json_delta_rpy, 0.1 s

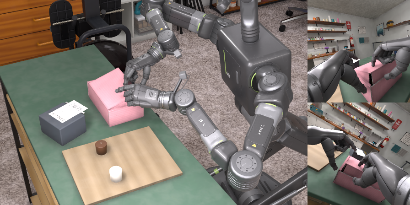R 490 -39 95, 38 30 -88, 88 18 44, 25, tips 13 20 124, 15 77 125, 6 44 75, -10 40 66, -21 39 59. L 517 28 106, 42 -67 -61, -79 6 -61, 69, tips 7 13 121, 15 -99 125, 6 -43 74, -10 -40 66, -22 -39 60. Base. Camera 777 1285 988, -22 -79 -58, -96 27 0

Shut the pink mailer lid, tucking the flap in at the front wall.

{"right": {"position": {"x": -0.3, "y": 0.1, "z": -7.0}, "rotation": {"roll": -0.2, "pitch": 1.2, "yaw": 0.0}}, "left": {"position": {"x": 0.0, "y": 0.4, "z": 3.7}, "grip": 0.74, "thumb": {"thumb_x": 5.4, "thumb_y": -5.4, "thumb_z": 3.1}}}
